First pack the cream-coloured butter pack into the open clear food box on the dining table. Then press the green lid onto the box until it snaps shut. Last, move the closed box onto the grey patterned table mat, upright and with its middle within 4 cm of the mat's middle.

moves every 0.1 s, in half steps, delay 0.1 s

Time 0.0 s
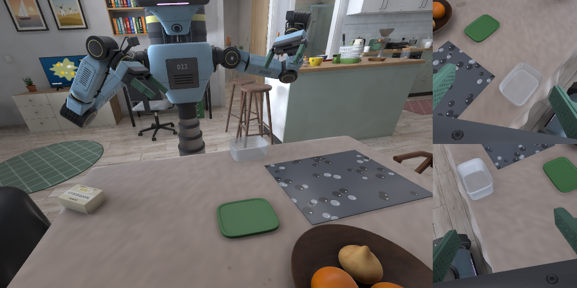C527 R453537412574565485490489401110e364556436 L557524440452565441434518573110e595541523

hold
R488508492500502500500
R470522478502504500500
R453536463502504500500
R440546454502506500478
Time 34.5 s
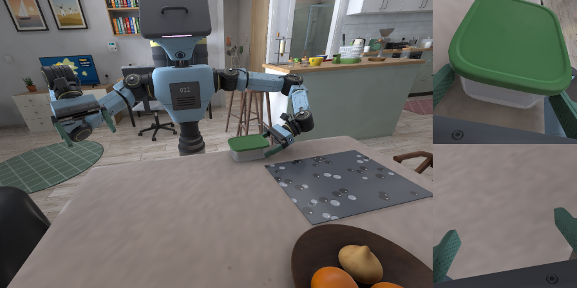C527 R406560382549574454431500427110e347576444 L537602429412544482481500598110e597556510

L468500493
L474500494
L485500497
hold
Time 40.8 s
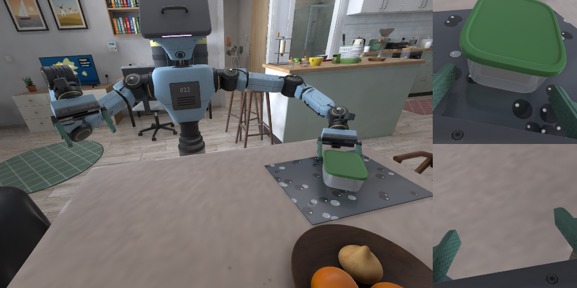C527 R406560382549574454431500427110e347576444 L604599399463544418409500541110e598554513

L519436537
L512442528
L506458519
L504476509
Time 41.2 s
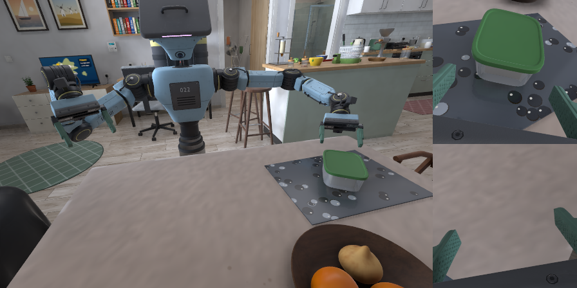C527 R406560382549574454431500427110e347576444 L608587407463544418409501541110e598549520

hold
hold
hold
hold
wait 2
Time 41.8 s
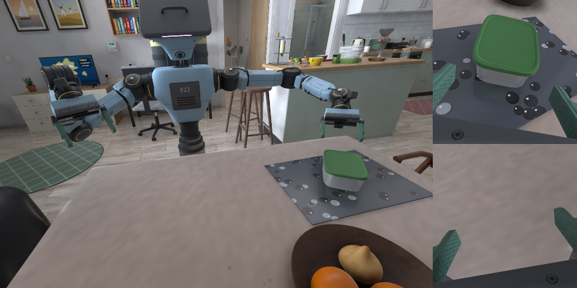C527 R406560382549574454431500427110e347576444 L608585407463544418409500541110e598548520

hold
hold
hold
hold
hold
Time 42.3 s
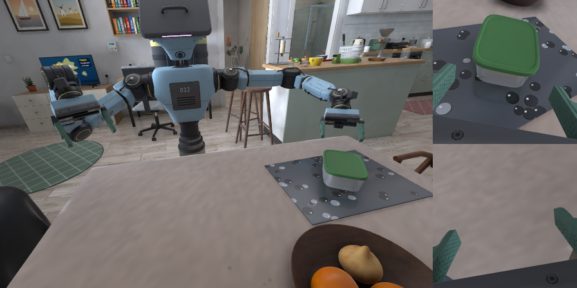C527 R406560382549574454431500427110e347576444 L608585407463544418409500541110e598549520

hold
hold
hold
hold
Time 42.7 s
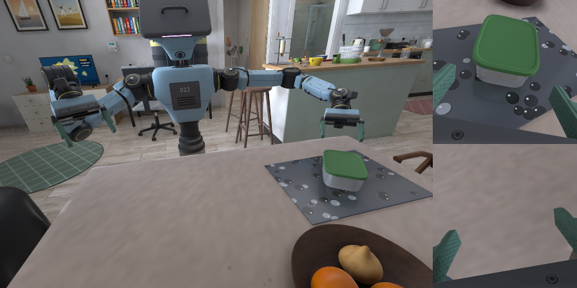C527 R406560382549574454431500427110e347576444 L608585407463544418409500541110e598549520

done
